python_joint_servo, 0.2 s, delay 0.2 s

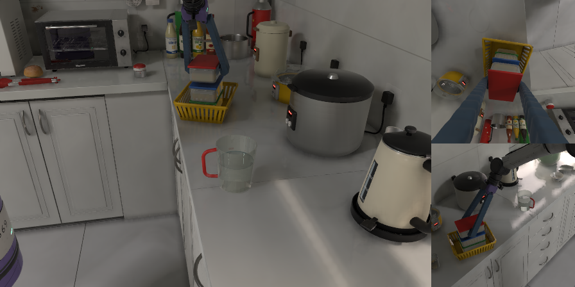R joints -21 32 91 40 40 -75, 795 472 177, 21 52 -82, -93 37 0, 106. Torso joints 83. Camera 579 -850 595, 16 86 -49, 98 -18 0
arm.servo_j([-0.362, 0.550, 1.582, 0.700, 0.701, -1.307])
arm.gripper.move(0.106)
torso.move(0.083)

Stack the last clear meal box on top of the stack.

arm.servo_j([-0.362, 0.564, 1.600, 0.718, 0.678, -1.334])
arm.gripper.move(0.096)
